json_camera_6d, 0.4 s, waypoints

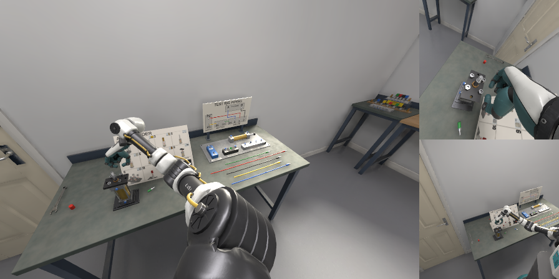R -427 133 672, 3 89 45, -98 11 -15, 8, tips 18 31 106, 18 64 108, 7 44 74, -10 40 66, -22 39 60. Base. Head -74 35. Camera 1564, 0 -82 -57
{"arm": {"position": [-0.427, 0.133, 0.672], "rotation": [0.184, 0.437, -0.881, -0.982, 0.111, -0.151], "gripper": 0.008, "thumb": [0.018, 0.031, 0.106], "index": [0.018, 0.064, 0.108], "middle": [0.007, 0.044, 0.074], "ring": [-0.010, 0.040, 0.066], "little": [-0.022, 0.039, 0.060]}, "base": [0.000, 0.000, 0.000], "head": [-1.300, 0.608]}

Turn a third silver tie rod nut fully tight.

{"arm": {"position": [-0.436, 0.150, 0.672], "rotation": [0.103, 0.340, -0.935, -0.994, 0.066, -0.085], "gripper": 0.008, "thumb": [0.017, 0.031, 0.106], "index": [0.018, 0.063, 0.108], "middle": [0.007, 0.043, 0.074], "ring": [-0.010, 0.041, 0.066], "little": [-0.021, 0.039, 0.060]}, "base": [0.000, 0.000, 0.000], "head": [-1.299, 0.608]}
